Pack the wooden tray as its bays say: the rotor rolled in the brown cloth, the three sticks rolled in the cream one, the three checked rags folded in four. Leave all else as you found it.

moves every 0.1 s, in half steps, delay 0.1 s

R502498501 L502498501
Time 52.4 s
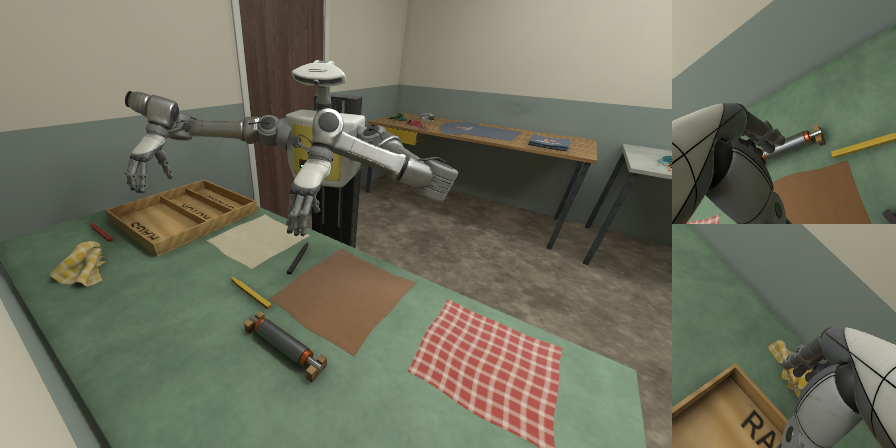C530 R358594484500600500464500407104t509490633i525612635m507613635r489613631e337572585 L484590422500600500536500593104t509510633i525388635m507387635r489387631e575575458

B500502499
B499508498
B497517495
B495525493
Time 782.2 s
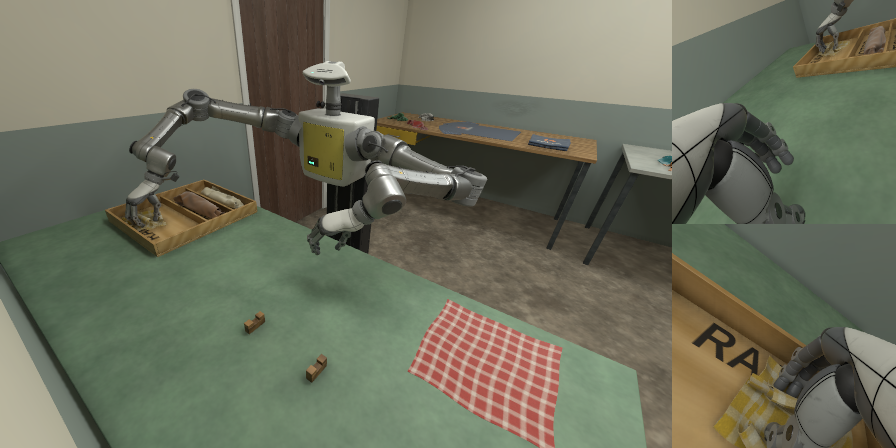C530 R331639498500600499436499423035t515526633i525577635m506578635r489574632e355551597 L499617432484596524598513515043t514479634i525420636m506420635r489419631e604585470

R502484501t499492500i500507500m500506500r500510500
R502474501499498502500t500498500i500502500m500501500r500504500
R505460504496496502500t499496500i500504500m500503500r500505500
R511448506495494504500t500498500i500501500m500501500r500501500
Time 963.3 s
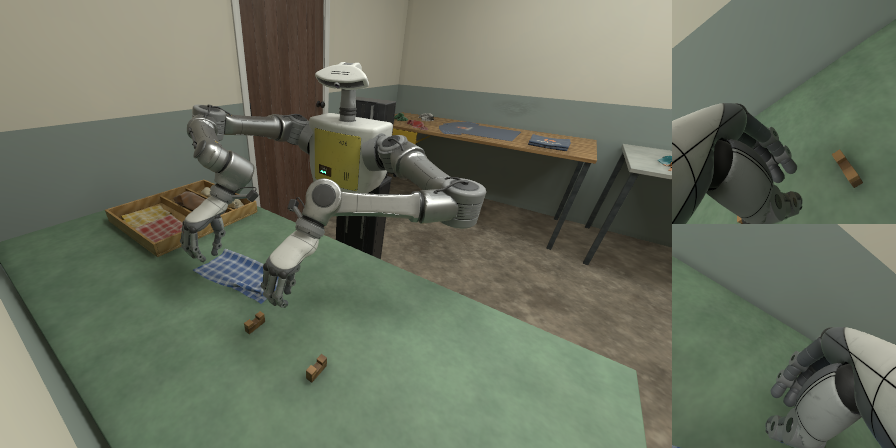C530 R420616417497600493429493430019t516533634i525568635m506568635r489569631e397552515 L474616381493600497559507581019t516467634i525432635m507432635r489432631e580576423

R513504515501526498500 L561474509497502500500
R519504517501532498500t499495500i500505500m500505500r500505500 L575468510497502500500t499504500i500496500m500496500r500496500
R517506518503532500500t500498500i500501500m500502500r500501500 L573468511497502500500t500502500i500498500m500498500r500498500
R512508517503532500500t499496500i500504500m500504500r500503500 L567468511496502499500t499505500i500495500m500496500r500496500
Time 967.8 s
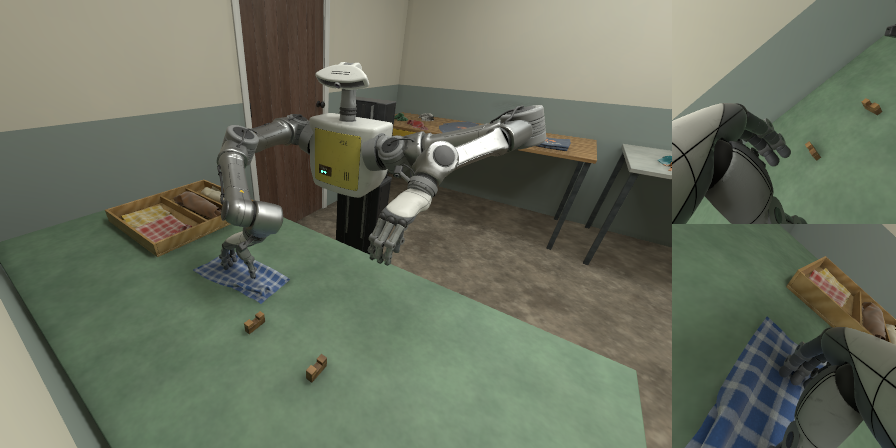C530 R433641432499600501413499550079t511503634i525599636m506599635r489600631e426565494 L533594393487598485564520574064t512489634i525409635m507409635r488409631e631539467

hold
Rt500499499
hold
Rt500500499i500499500m500498500r500498500
Rt500502500i500501500m500499500r500496500
Rt501514501i499494500m500496500r500494500
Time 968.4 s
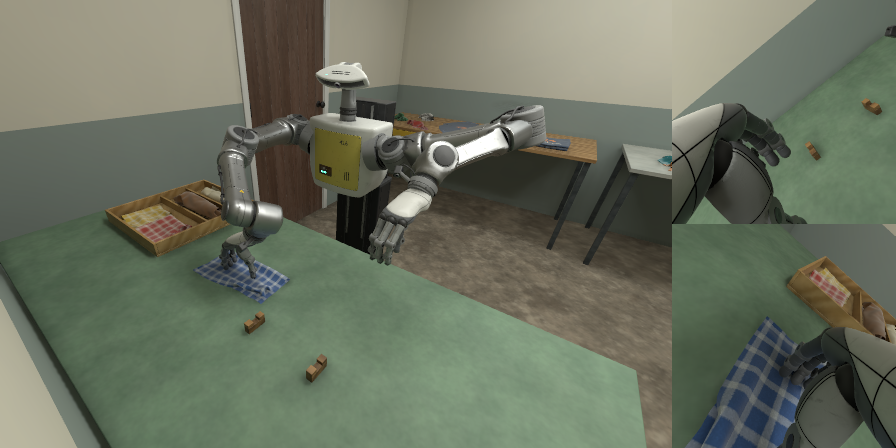C530 R433641432499600501413498550080t511503633i525599636m506599635r489599631e426565494 L533595393487598485564520574064t512489634i525409635m507409635r488409631e631539467

Rt501525500i499488500m500493500
Rt502532497i499483499m500490499r500497500
Rt502529495i499484499m500489499r500495500
Rt500516496m500490499r500494500
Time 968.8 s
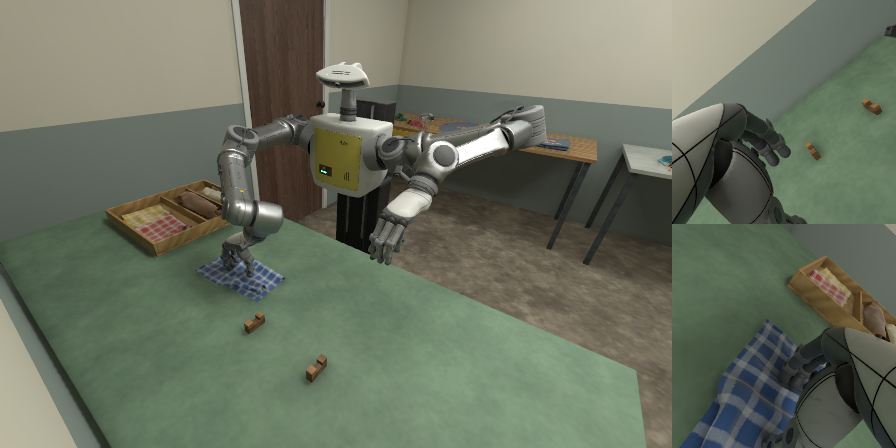C530 R434641432500600501413499550050t514523634i524587635m506592635r489593631e426565494 L533594393487598485564520574064t512489634i525409635m507409635r488409631e631539467

Rt498500500i500496500m500496500r500496500
Rt496484503i501505500m500502501r500499500
Rt496476503i501509500m500506501r500502500
Rt497480502i501510501m500505501
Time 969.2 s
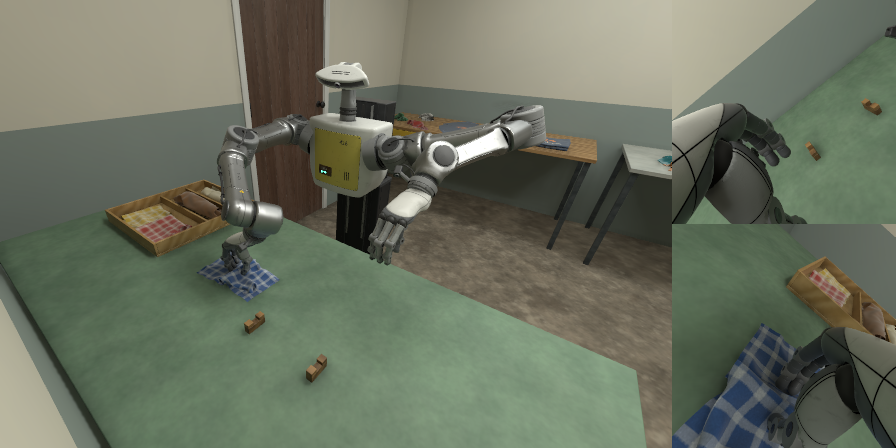C530 R433641432499600501413498550035t516532632i524581635m506584634r489588631e427565494 L533594393487598485564520574064t512489634i525409635m507409635r488409631e631539467

Rt497484501m500504500
Rt498488500i500502500m500502500
Rt498491501
Rt500500501i500499500m500499501r500498500
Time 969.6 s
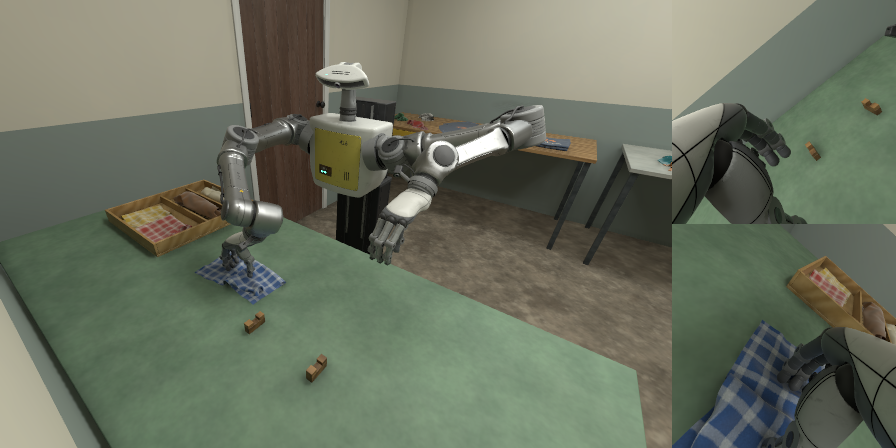C530 R433641432499600501413499550062t512512634i525590636m506590635r489590631e426565494 L533594394487598485564520574064t512489634i525409635m507409635r488409631e631539467

Rm500500501r500496500
Rt501514499i500494500m500497500r500495500
Rt502525497i499488499m500494499
Rt503534493i499483497m500490498r500498500
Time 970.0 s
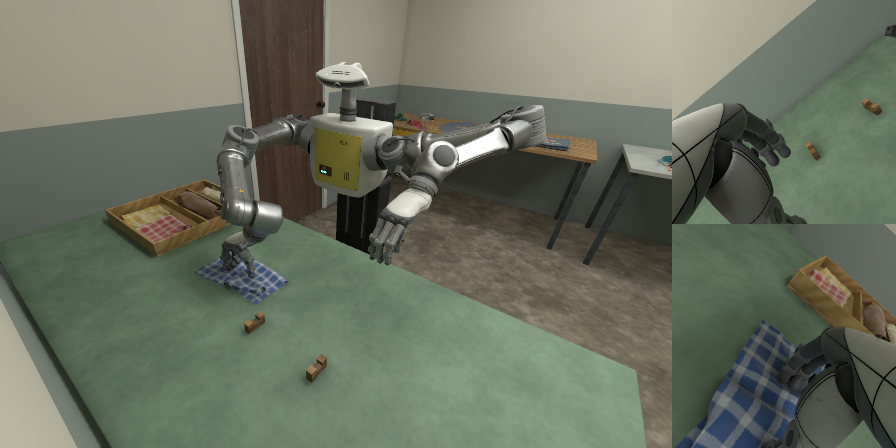C530 R434641432499600501413499550060t512512634i525588636m507589635r489586631e426565494 L533594393487598485564520574064t512489634i525409635m507409635r488409631e631539467

Rt502529493i499483497m500488498r500495500
Rt500512497i500489498m500490499r500492500
Rt498498502i500497501m500494501r500490500
Rt497493503i500501501m500498501r500494500
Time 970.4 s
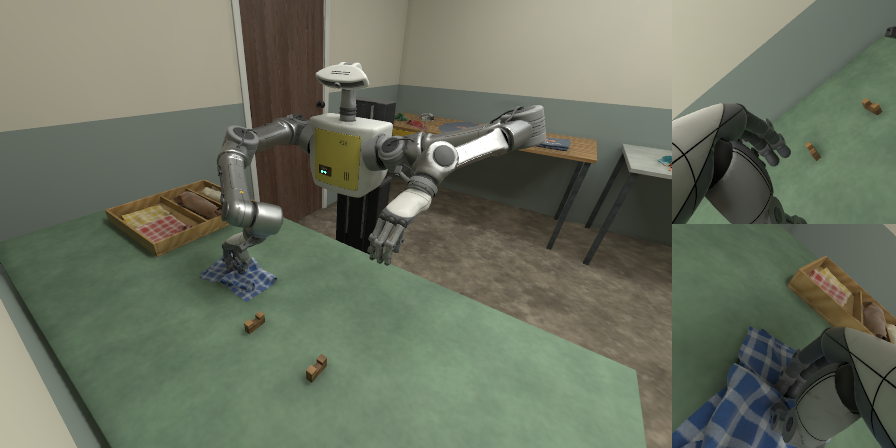C530 R433642432499600501413499550010t518545628i524568633m506576633r489580631e426565494 L533595393487598485564520574064t512489634i525409635m507409635r488409631e631539467

Rt497488503i501506501m500502501r500499500
Rt497483503i501510502m500505501r500505500
Rt497484503i501510502
Rt497486502i501509501m500505501r500504500
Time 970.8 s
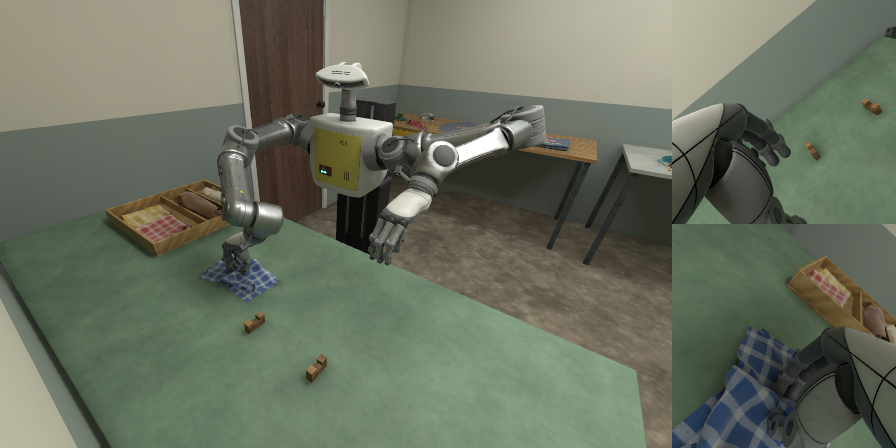C530 R434641432499600501413498550025t516533632i524573634m506576634r489577631e427565494 L533594393487598485564520574064t512489634i525409635m507409635r488409631e631539467

Rt498489502i500507501
Rt498490501m500501500
Rt498491501
Rt500501500i500497500m500497500r500497500
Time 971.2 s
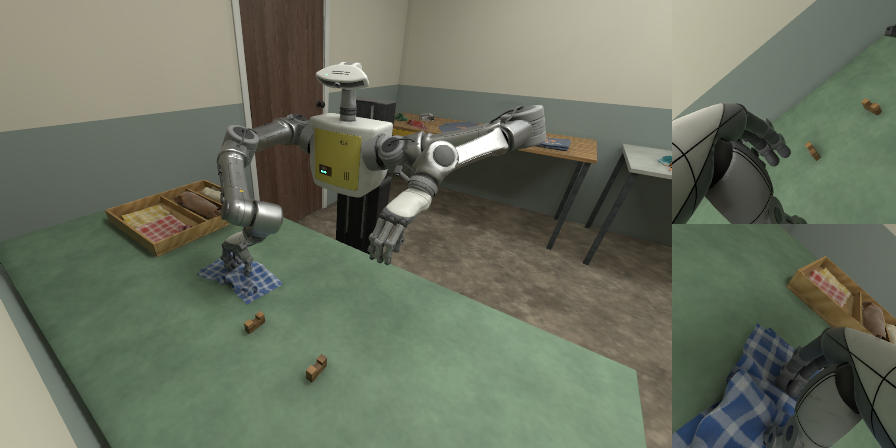C530 R433641432499600501413499550042t514523634i525582636m507581635r489580631e426565494 L533594394487598484564520574064t512489634i525409635m507409635r488409631e631539467

Rt500506499m500499500r500495500
Rt501518496i499491498m500497499
Rt503528492i499485496m500494498
Rt502527491i499483496m500492498r500498500
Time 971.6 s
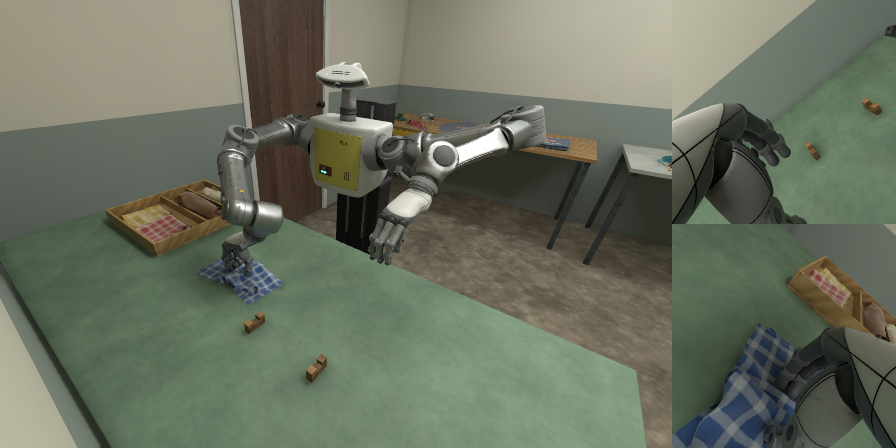C530 R434641432499600501413499550034t515528633i524578635m507578635r489576631e426565494 L533595393487598485564520574064t512489634i525409635m507409635r488409631e631539467

Rt501518494i499488497m500492499r500497500
Rt499510497i499492498m500494499r500495500
Rt499508498i499492498m500495499r500495500
Rt499509497i500491498m500495499r500495500
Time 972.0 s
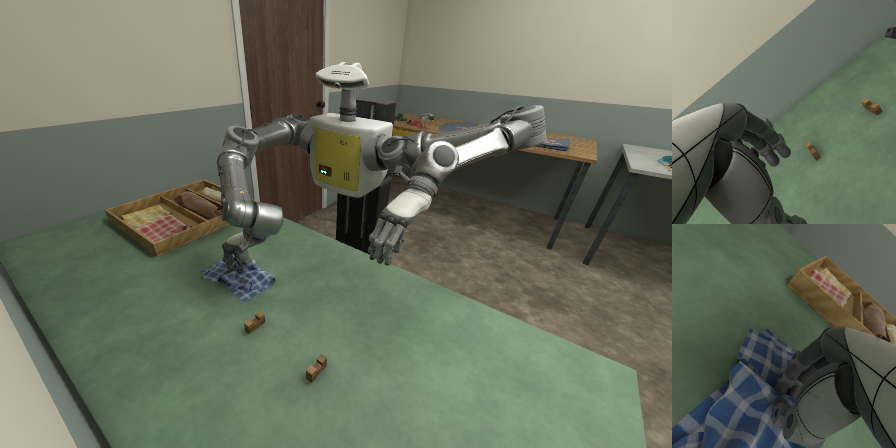C530 R434642432499600501413498550001t519550627i524566632m506569633r489572631e427565494 L533595393487598485564520574064t512489634i525409635m507409635r488409631e631539467

Rt499510496i500489497m500495499r500496500
Rt500511496i499488497m500495500r500496500
Rt500512496r500497500
Rt500512495i498487496m500496499r500497500
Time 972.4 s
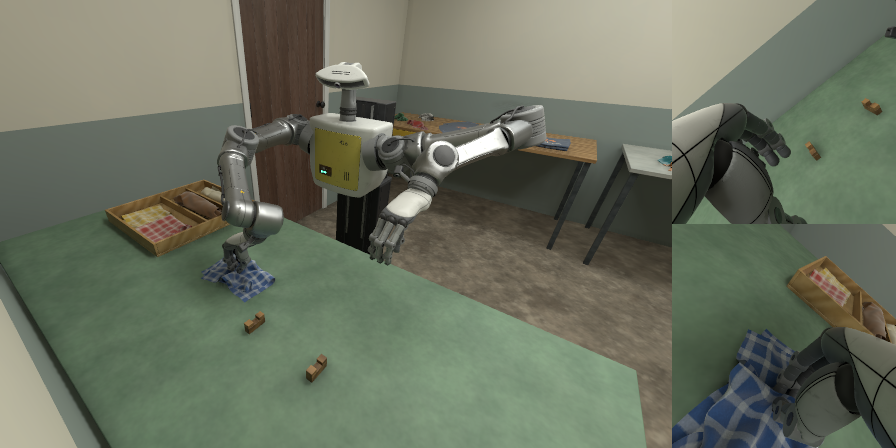C530 R434642432499600501413498550000t519551628i524565634m507565633r489567631e427565494 L533594393487598485564520574064t512489634i525409635m507409635r488409631e631539467

Rt500514494i499486495m499495499r500497500
R499500504t500514494i499485495m499494499r500497500
Rt500514494
R499498502t501515493i498484495m500494498r500498500
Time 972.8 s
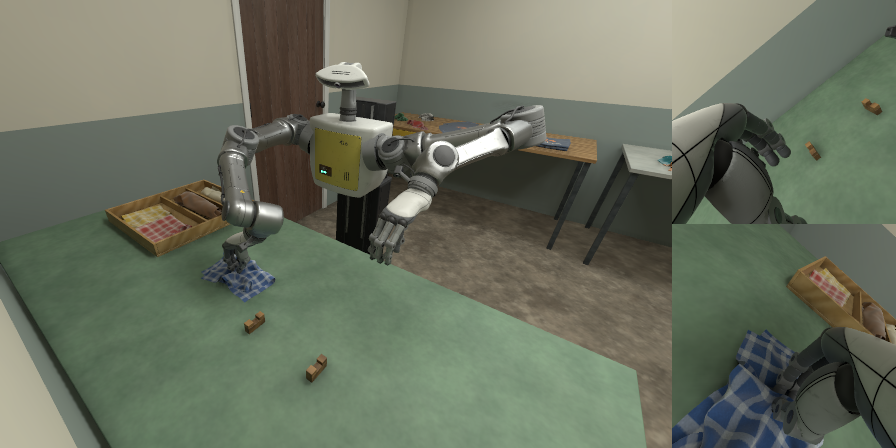C530 R434641432499600501413498550000t519551629i525565634m506563634r489563632e426565494 L533594393487598485564520574064t512489634i525409635m507409635r488409631e631539467

R499498502t501516492m500493497r500498500
Rt501517492i497484494r500498500
R499498504t501517492r500498500
R500496503t501517492
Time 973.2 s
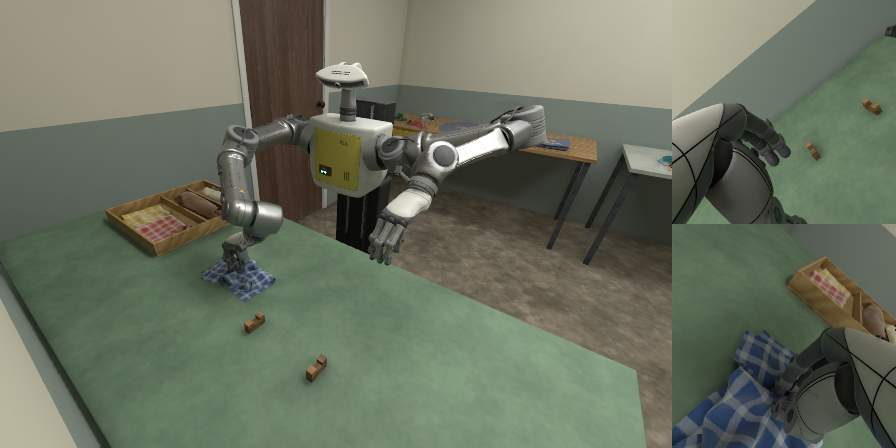C530 R433641432499600501413498550000t519551630i525564635m506562634r489560632e426565494 L533595393487598485564520574064t512489634i525409635m507409635r488409631e631539467

Rt501517492i498483494
Rt501517492m500494498
R499498504t501518491r500499500
Rt501519491i497483493m500493497
Rt501519491m500493497r500499500
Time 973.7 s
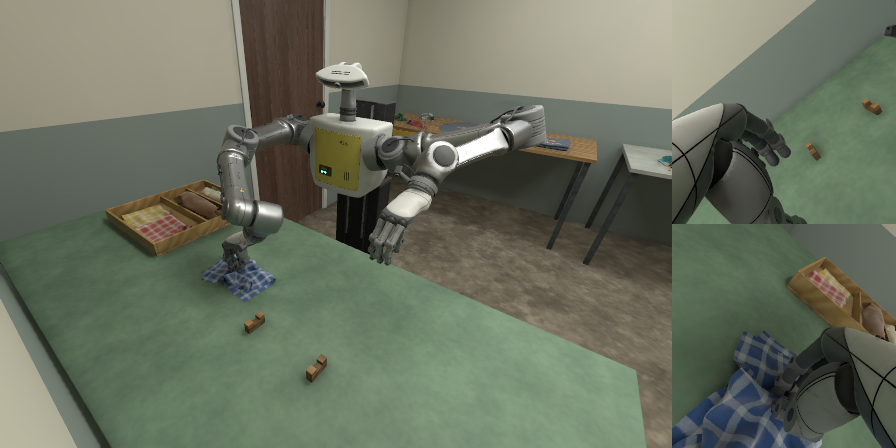C530 R433641432499600501413498550000t519551630i525563636m506561634r489559632e426565494 L533595393487598485564520574064t512489634i525409635m507409635r488409631e631539467

Rt501519491
Rt501519491i497482493r500499500
Rt501519491m500492497
R499502502t501519491
R497502500t502519490i497481492r500499500
Rt502520490
Rt502520490
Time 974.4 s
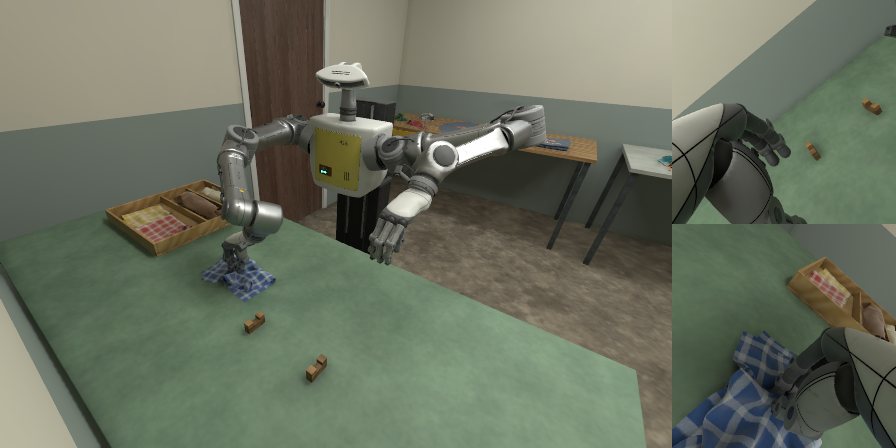C530 R433641432499600501413498550000t519551631i525564636m507561635r489558632e426565494 L533594394487598485564520574064t512489634i525409635m507409635r488409631e631539467

Rt502520490
Rt502520490
R499498504t502520490
R499496504t502520490
R500492503t502520490
R500488503t502520490
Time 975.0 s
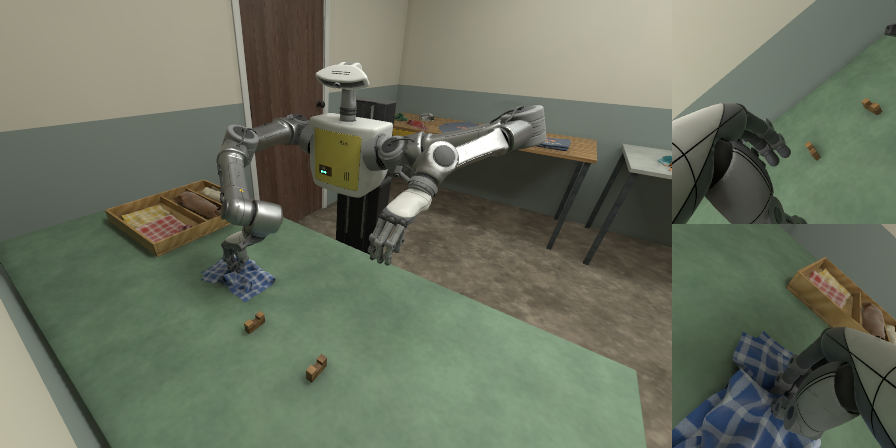C530 R433641432499600501413498550000t519551631i525564636m507561635r489557632e426565494 L533595393487598485564520574064t512489634i525409635m507409635r488409631e631539467

R500484503t502520490
R499484504t502520490
R498484503t502520490
R499482502t502520490
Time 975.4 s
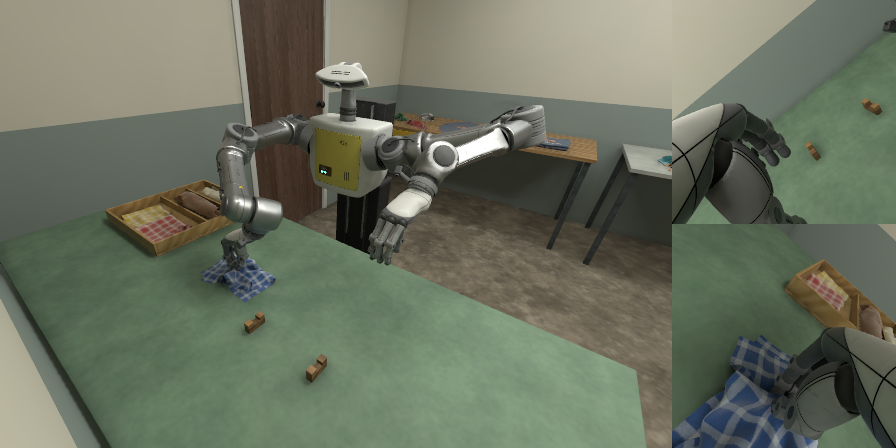C530 R433638432499600501413498550000t519551631i525564636m507561635r489557632e426563495 L533594393487598485564520574064t512489634i525409635m507409635r488409631e631539467

R500478503t502520490m499491496
R500476503t502520490
R500474503t502520490
R500472503t502520490
